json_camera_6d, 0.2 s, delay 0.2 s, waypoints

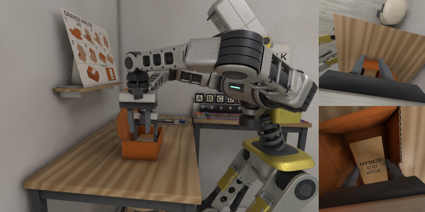R -61 144 868, 0 98 18, 99 2 -12, 74. L -63 73 636, 1 96 27, -99 -3 14, 40. Base. Camera 349, 1 -98 -18
{"right": {"position": [-0.061, 0.144, 0.868], "rotation": [0.124, -0.182, 0.975, 0.992, 0.024, -0.122], "gripper": 0.074}, "left": {"position": [-0.063, 0.073, 0.636], "rotation": [-0.144, 0.264, -0.954, -0.990, -0.032, 0.141], "gripper": 0.040}, "base": [0.000, 0.000, 0.000]}

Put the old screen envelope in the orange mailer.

{"right": {"position": [-0.061, 0.168, 0.873], "rotation": [0.133, -0.180, 0.975, 0.991, 0.030, -0.130], "gripper": 0.065}, "left": {"position": [-0.063, 0.073, 0.636], "rotation": [-0.144, 0.264, -0.954, -0.990, -0.032, 0.141], "gripper": 0.040}, "base": [0.000, 0.000, 0.000]}
